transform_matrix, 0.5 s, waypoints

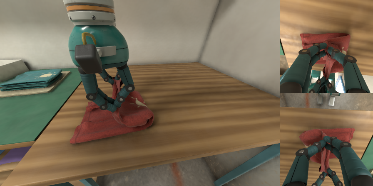R 368 38 115, 0 0 -100, -14 99 0, 0, tips 0 -10 145, 12 0 146, -12 1 146. L 507 55 112, -1 0 -100, 14 -99 0, 0, tips 0 11 146, 12 -7 147, -12 -6 147. Base. Head -6 34. Camera 196 -9 256, 82 -8 -57, -10 -100 0
right matrix: -0.990 -0.140 0.001 0.368 -0.140 0.990 -0.004 0.038 0.000 -0.004 -1.000 0.115; gripper: 0.000; thumb: 0.000 -0.010 0.145; index: 0.012 0.000 0.146; middle: -0.012 0.001 0.146
left matrix: 0.991 0.136 -0.007 0.507 0.136 -0.991 0.003 0.055 -0.006 -0.004 -1.000 0.112; gripper: 0.000; thumb: 0.000 0.011 0.146; index: 0.012 -0.007 0.147; middle: -0.012 -0.006 0.147
base: 0.000 0.000 0.000
head: -0.099 0.601

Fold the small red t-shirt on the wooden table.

right matrix: -0.990 -0.140 0.002 0.364 -0.140 0.990 -0.003 0.073 -0.001 -0.003 -1.000 0.085; thumb: 0.000 0.016 0.130; index: 0.012 -0.021 0.134; middle: -0.012 -0.019 0.135
left matrix: 0.991 0.136 -0.007 0.502 0.136 -0.991 0.004 0.089 -0.006 -0.005 -1.000 0.084; thumb: 0.000 -0.019 0.129; index: 0.012 0.017 0.135; middle: -0.012 0.016 0.135
